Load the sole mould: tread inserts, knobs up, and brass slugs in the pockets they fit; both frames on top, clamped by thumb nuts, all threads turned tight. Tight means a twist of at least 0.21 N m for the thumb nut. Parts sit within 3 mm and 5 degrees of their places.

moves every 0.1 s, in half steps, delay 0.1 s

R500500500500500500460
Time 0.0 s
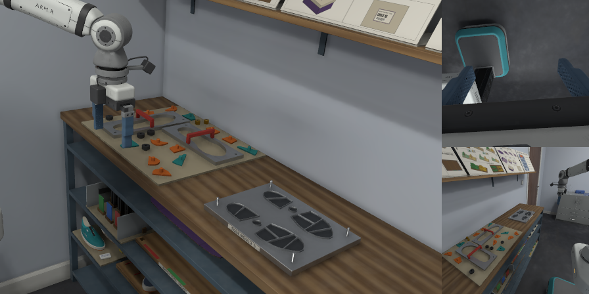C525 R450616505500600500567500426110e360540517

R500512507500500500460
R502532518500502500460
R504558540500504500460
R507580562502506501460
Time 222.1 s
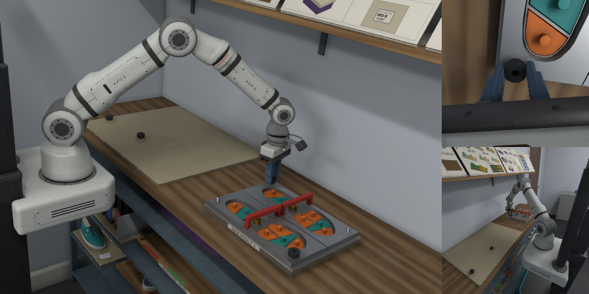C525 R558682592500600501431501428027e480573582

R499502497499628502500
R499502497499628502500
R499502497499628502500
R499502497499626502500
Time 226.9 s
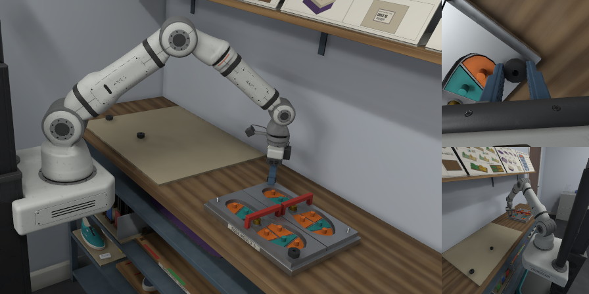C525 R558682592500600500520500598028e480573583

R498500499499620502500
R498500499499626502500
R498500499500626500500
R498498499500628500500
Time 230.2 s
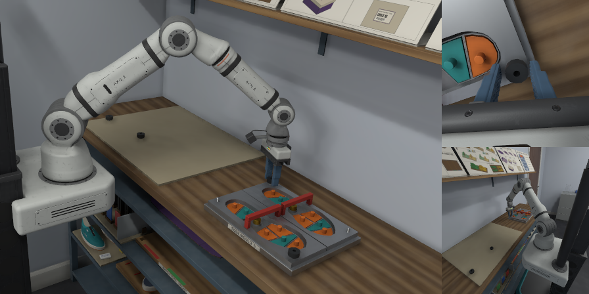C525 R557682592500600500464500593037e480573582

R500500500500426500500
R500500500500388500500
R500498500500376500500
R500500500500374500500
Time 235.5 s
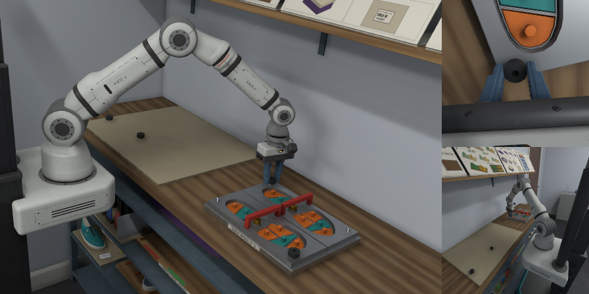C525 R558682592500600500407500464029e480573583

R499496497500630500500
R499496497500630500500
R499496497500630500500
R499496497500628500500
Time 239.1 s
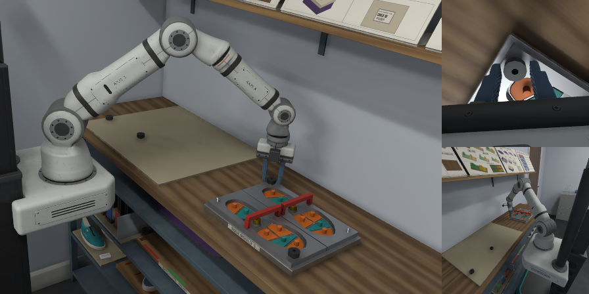C525 R558682592500600500599500486037e480573582

R500500500500450500500
R500500500
hold
R500498500501502498463
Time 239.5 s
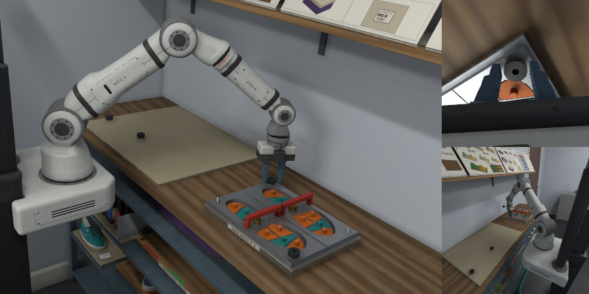C525 R558682592500600500598500518037e480573582

hold
R500500500500500500500
hold
hold
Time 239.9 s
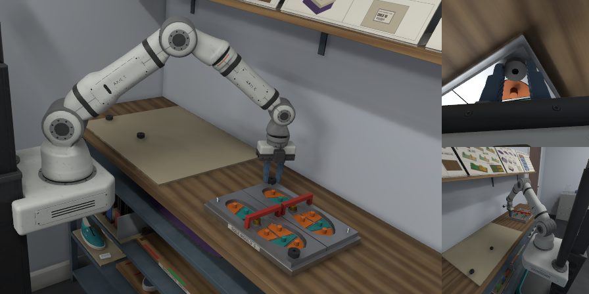C525 R558682592500600500598500518028e480573582

hold
hold
hold
R500500500500546500500
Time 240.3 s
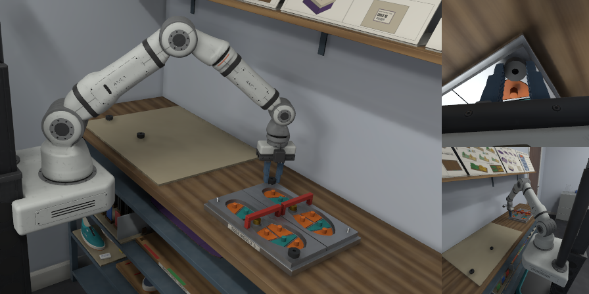C525 R558682592500600500598500518027e480573582

R500500500500592500500
R500500500500616500500
R500500500500618500500
R500500500500618500500
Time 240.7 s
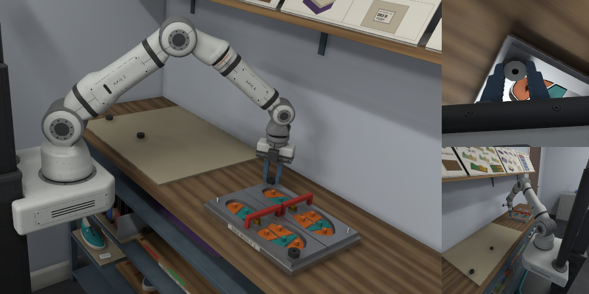C525 R557682592500600500591500459027e480573582

R500500500499618502500
R501500498499618502500
R501500498500620500500
R501500498500620500500
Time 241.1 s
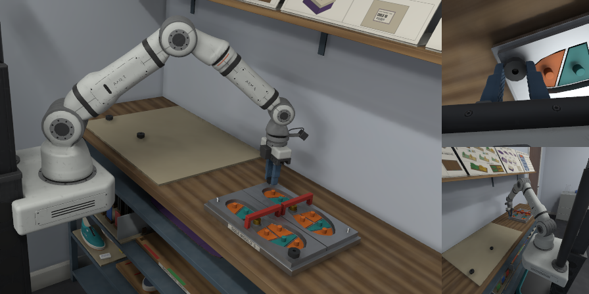C525 R557682592500600500531500405027e480573583

R501500498500618500500
R501500498500618500500
R502500497500618500500
R502500497500618500500
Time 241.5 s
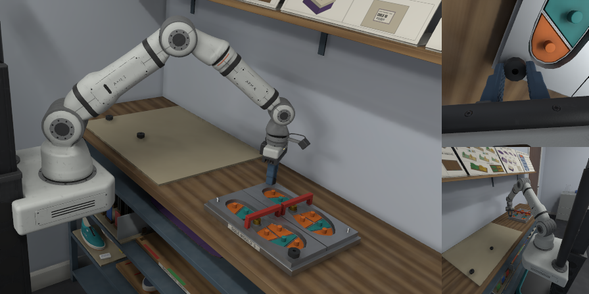C525 R557682592500600500442500418027e480573583

R502500497500618500500
R500500496500620500500
R500500496500620500500
R500500496500618500500
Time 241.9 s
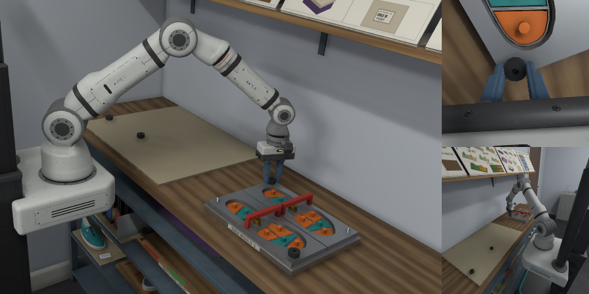C525 R558682592500600500403500477027e480573583

R500500496500618500500
R500498496500620500500
R499498494500612500500
R498498496500574500500
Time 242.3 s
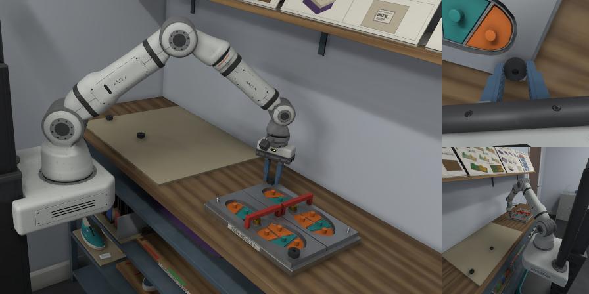C525 R558682592500600500417500556027e480573583

R499498497500532500500
hold
hold
R501498498500504500510
R501498498500504500509
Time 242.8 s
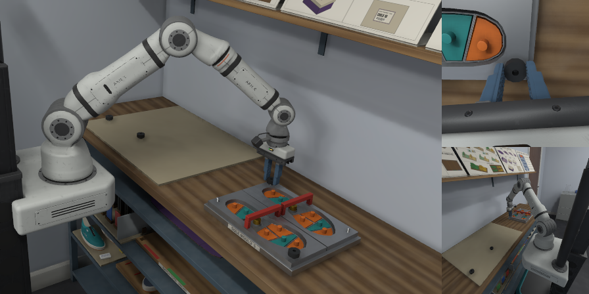C525 R558682592500600500431500572028e480573582

hold
hold
hold
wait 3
R497478501
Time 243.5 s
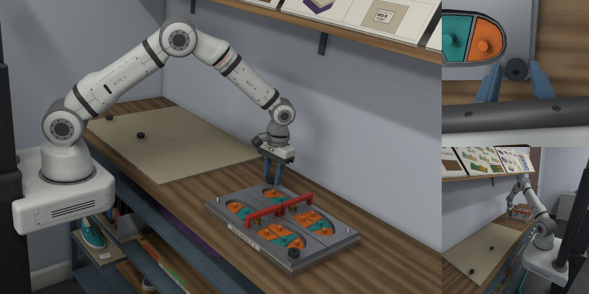C525 R558682592500600500432500573037e480573582

R491456506500496500506
R470440526500486500500
R444444545500472500500
R421458566500452500500
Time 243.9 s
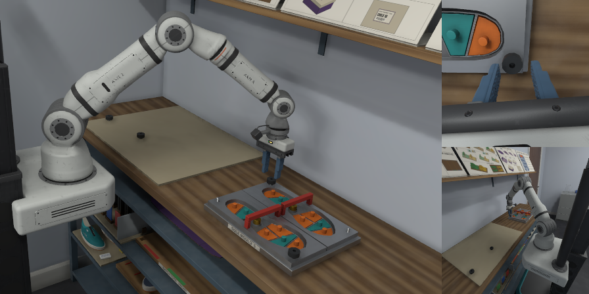C525 R555675594500600500429500571043e476569583

R406472578500434500500
R401486584500424500500
R399494583500422500500
R399498583499422502500
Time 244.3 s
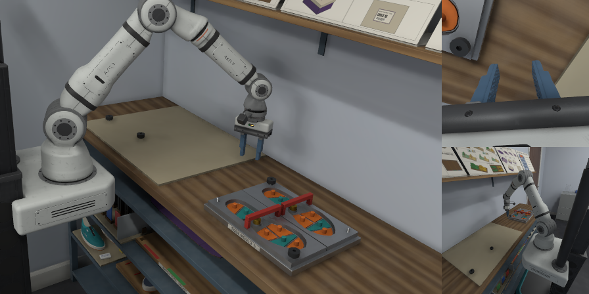C525 R537669608501600500407501536043e462558589

R399498586499422502500
R399500586502424501500
R399500583502424501500
R399500583502424501500
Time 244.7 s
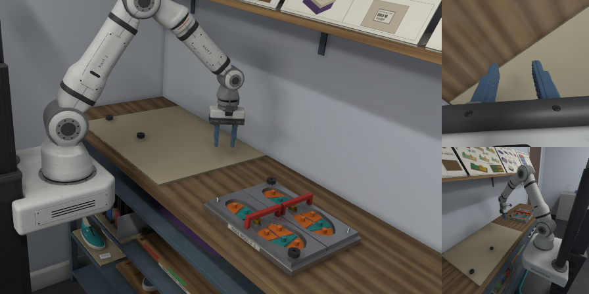C525 R517668625501600500402501482043e450551595

R399500586502422501500
R400500586501422503500
R401498584499424502500
R401500584500424500500
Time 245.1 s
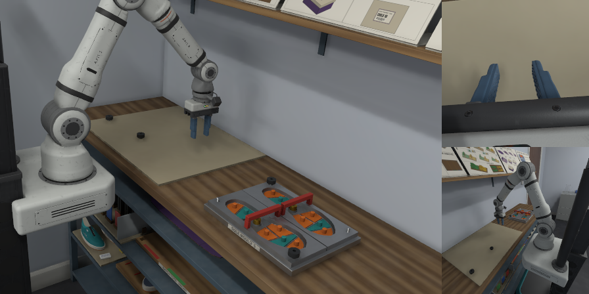C525 R496668641501600500425500434043e439548600

R399500586502424501500
R399500586502422501500
R399500586501422503500
R399500586501424503500
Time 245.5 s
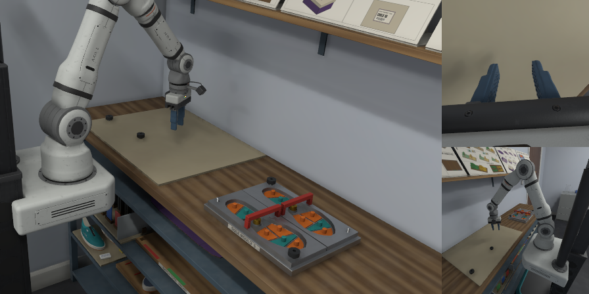C525 R475668658501600500470500405043e431546606

R399500586502424501500
R401500587502424501500
R401500587500422500500
R401500587499422502500
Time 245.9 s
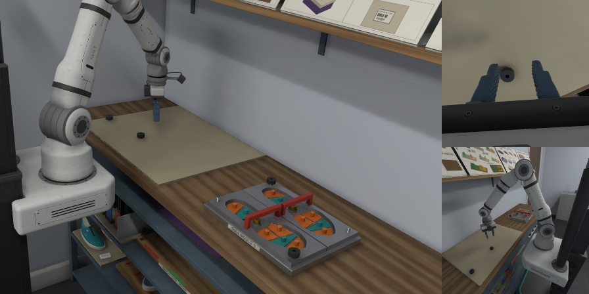C525 R454668675501600500523500403043e423547613

R400500589501424503500
R398500588501424503500
R398502588502424501500
R399508586502422501500
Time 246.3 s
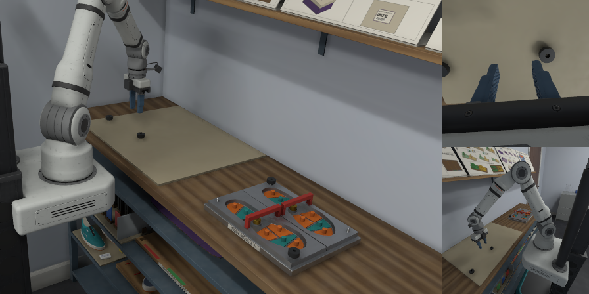C525 R434668691500600500570499429043e416550622

R402516585502424501500
R410532581502426501500
R422548569500434500500
R447554547500454500500
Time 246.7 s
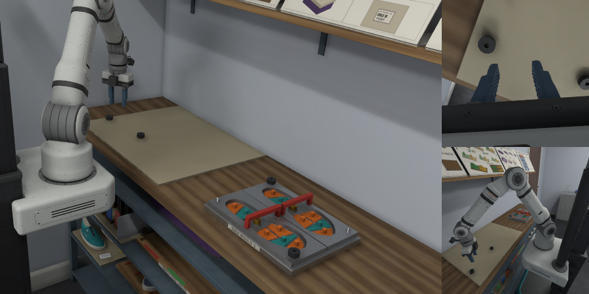C525 R414672708501600500597499475043e409557634

R472550525501476503500
R492530509
R499512502502498501500
hold
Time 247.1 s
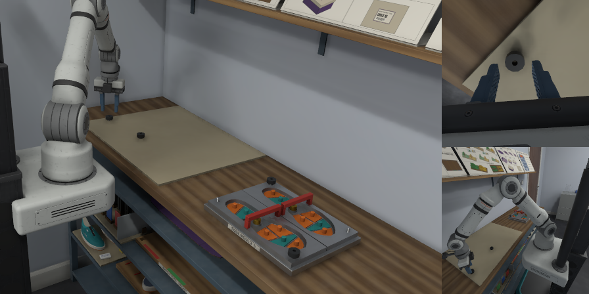C525 R406681714500600500600500497043e406563642

hold
hold
hold
R499518497500498500500
R499534494500496500500
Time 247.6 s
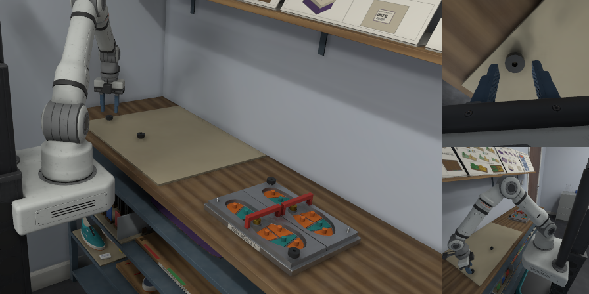C525 R406681714500600500600500497043e406563642

R498540496
R498532499
R500518500
hold
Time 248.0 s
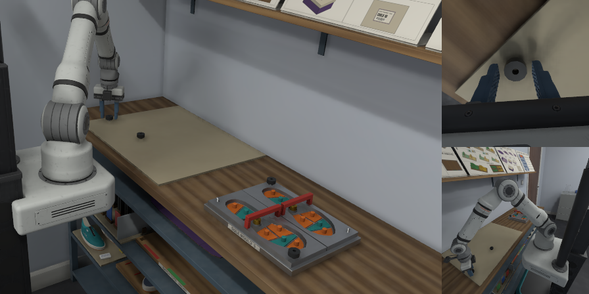C525 R406689713500600500600500499043e406566645

hold
R500500500500500500460
R500500500500500500460
R500500500500500500460
R500498500500500500464
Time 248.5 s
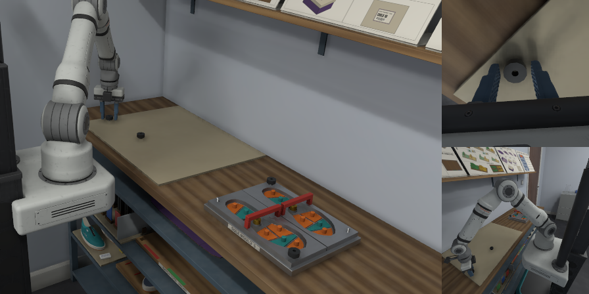C525 R406689713500600500600500499036e406566645

hold
hold
hold
hold
R501476498
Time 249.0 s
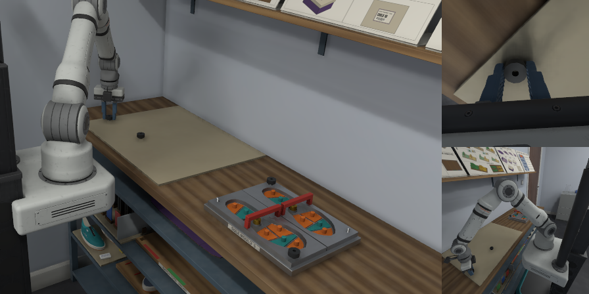C525 R406689713500600500600500499028e406566645

R503450495
R515422476500504500500
R531412454500508500500
R553424427500510500500
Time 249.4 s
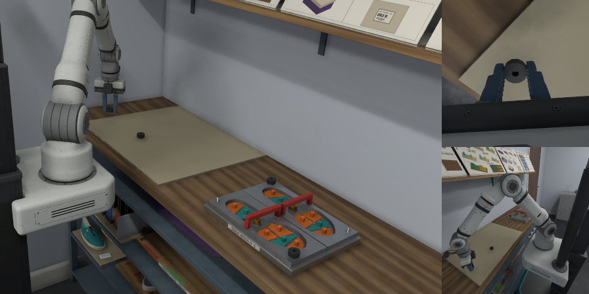C525 R408678711500600500600500498028e406562640

R568446406498512499500
R575472394498512499500
R578486390498512499500
R577494388498512499500
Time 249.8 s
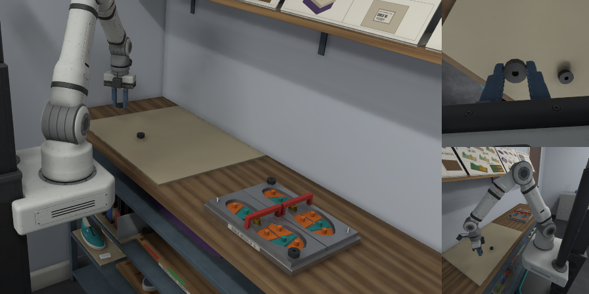C525 R422668692500600501599500489028e411550623

R579498389498512499500
R579500389498512499500
R579500389498512499500
R579500389500512500500
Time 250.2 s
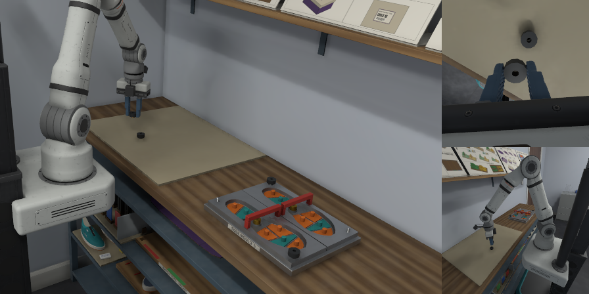C525 R438668670500600500598500481028e415544609

R579500389500512500500
R580500390498514499500
R580500390498514499500
R579502389498512499500
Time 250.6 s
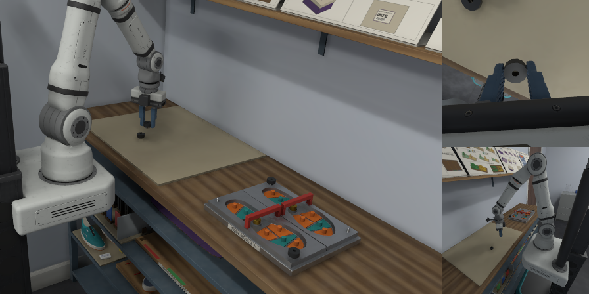C525 R454668648499600501596501472028e418541597

R579500389498512499500
R579500389497512498500
R580500390497512498500
R580502390498512499500
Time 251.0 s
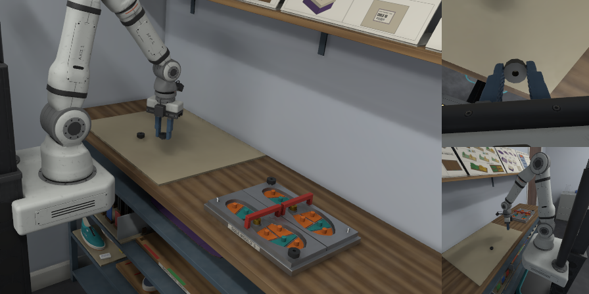C525 R470668626499600501593501464028e420540588

R581502388498512499500
R581500388498512499500
R581500388498512499500
R580500390498512499500
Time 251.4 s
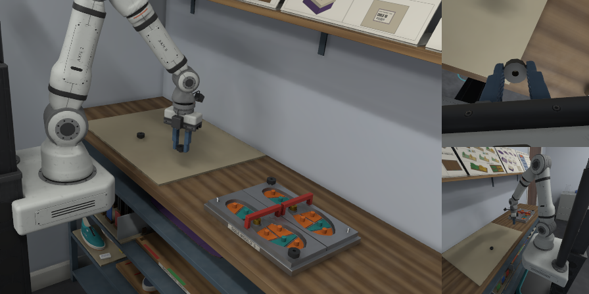C525 R487668604499600501590501456028e426541584

R581500388498512499500
R581502388498512499500
R581504388498512499500
R578510393498512499500
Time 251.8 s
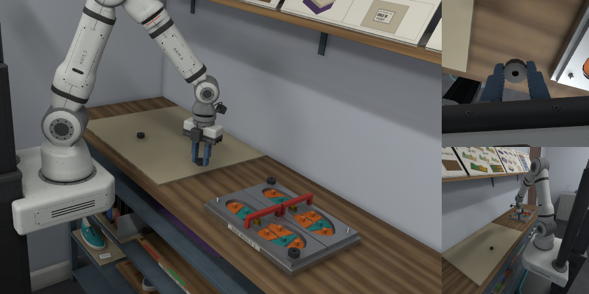C525 R503668582499600501586501449028e436543578

R574514400497512498500
R557522423
R539524449498504499500
R519518474
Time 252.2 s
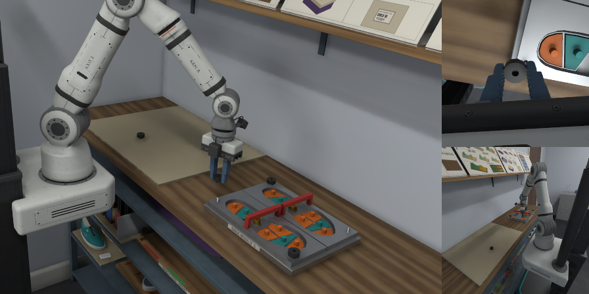C525 R516671565500600500582500443028e447548571

hold
hold
hold
hold
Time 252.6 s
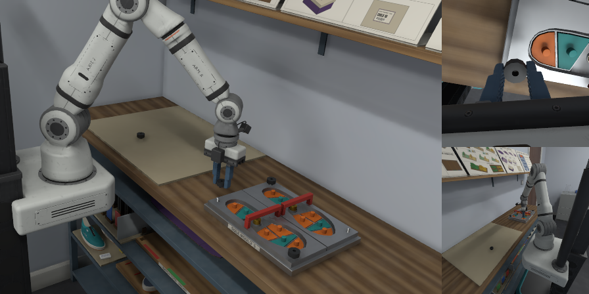C525 R518672563500600500582500443028e450550569

hold
R497510493
R492520486
R490526482
R491522485
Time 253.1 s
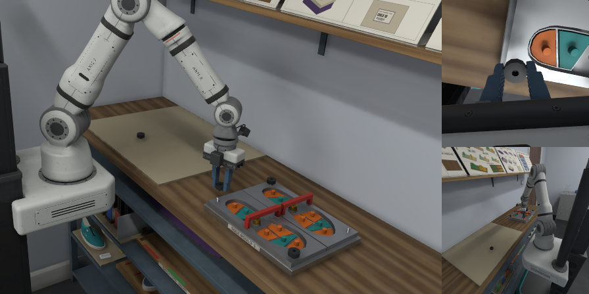C525 R517675561500600500582500443028e451550569

R496518491
R498516496
R500516500
R500516500
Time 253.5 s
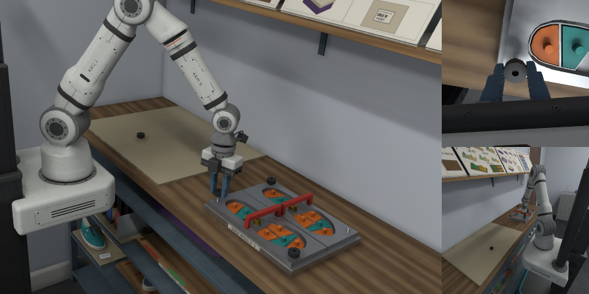C525 R516679559500600500582500443028e453551567

R500516500
R500514500
R500510500
hold
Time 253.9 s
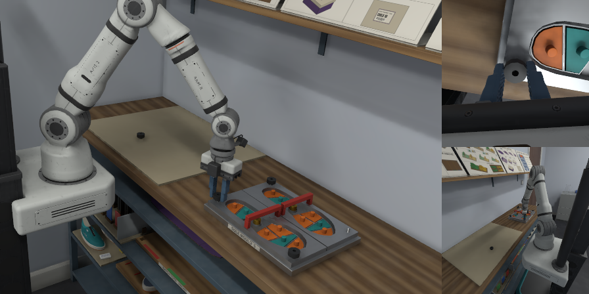C525 R516682559500600500582500443028e456553567

hold
R501502498500550500500
R501502498500598500500
R501502498500624500500
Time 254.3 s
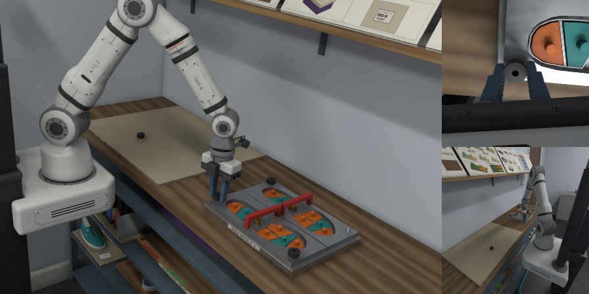C525 R516682559500600500568500427028e456553567

R501502498500626500500
R501502498500628500500
R501502498500628500500
R501502498500628500500
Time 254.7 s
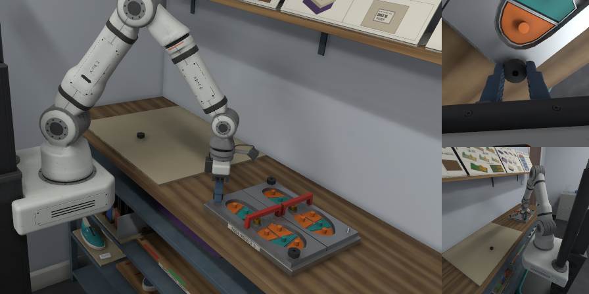C525 R516682559500600500488500401028e456553567

R501502498500628500500
R501502498500628500500
R501502498500628500500
R501502498500628500500
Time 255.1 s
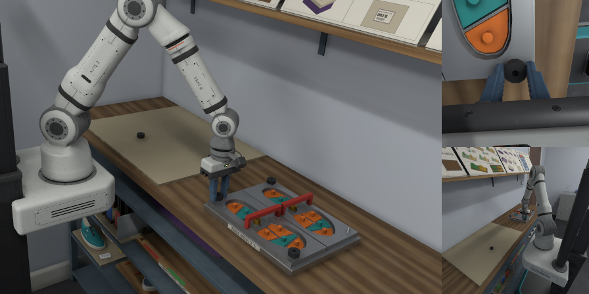C525 R516682559500600500415500447028e456553567

R501502498500628500500
R501502498500628500500
R501502498500628500500
R501502498500628500500
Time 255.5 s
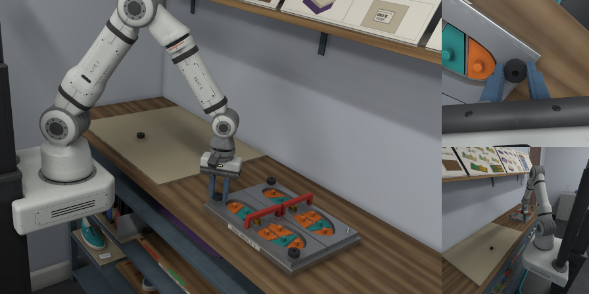C525 R516682559500600500409500542028e456553567

R501502498500628500500
R501502498500628500500
R501502498500620500500
R501502498500580500500
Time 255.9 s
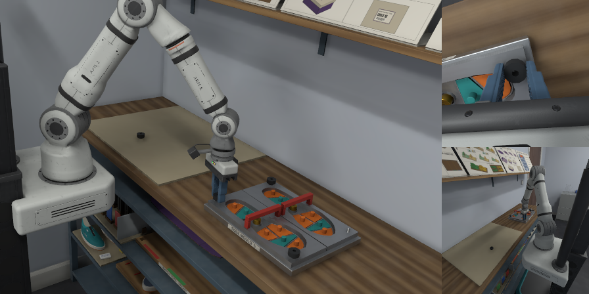C525 R516682559500600500464500593028e456553567

R501500498500534500500
hold
hold
R501500498500502500510
R501500498500502500509
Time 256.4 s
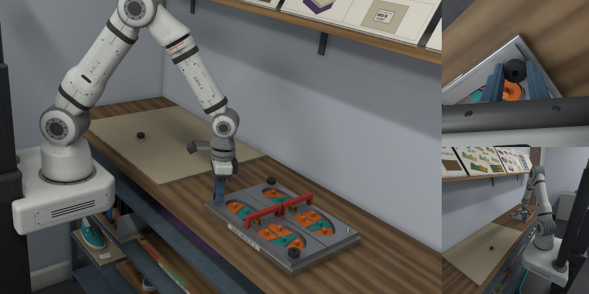C525 R516682559500600500488500599028e456553567

hold
hold
R500500500500492500500
R500500500500450500500
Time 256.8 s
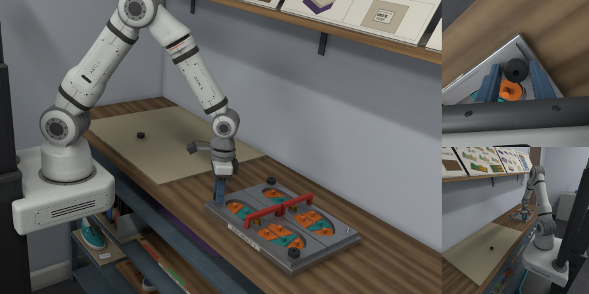C525 R516682559500600500488500599037e456553567

R500500500500404500500
R499500502500378500500
R499500502500374500500
R500500500500374500500
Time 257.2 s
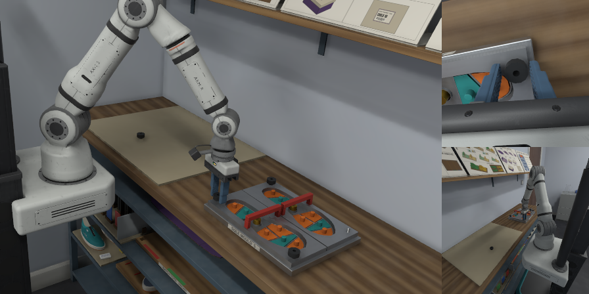C525 R516682559500600500438500579037e456553567

R500500500502374501500
R500500500502374501500
R500500500500374500500
R500500500501372498500
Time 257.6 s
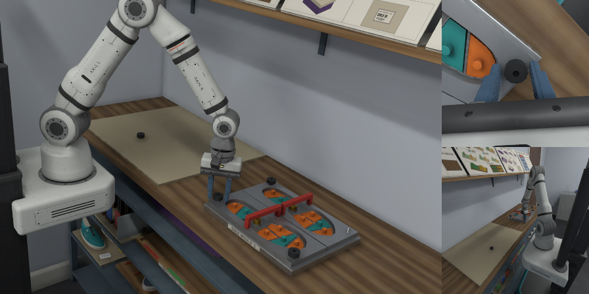C525 R516682559500600500400500503037e456553567

R500498500500372500500
R501500498500374500500
R500500500500374500500
R500500500500374500500
